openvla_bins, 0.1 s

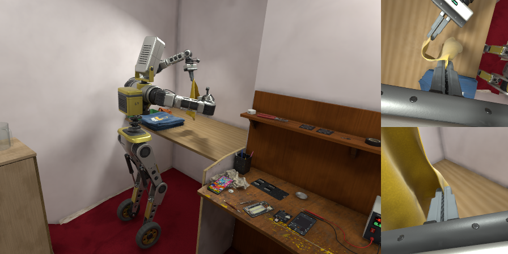R 81 -233 1903, -30 -10 95, 95 -7 29, 2. L 15 -393 1860, 17 98 12, -72 21 -66, 2. Base. Camera 1492, 6 -95 -32

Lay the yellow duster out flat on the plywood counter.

134 127 125 122 125 118 8 127 131 134 130 128 126 0 128 128 128
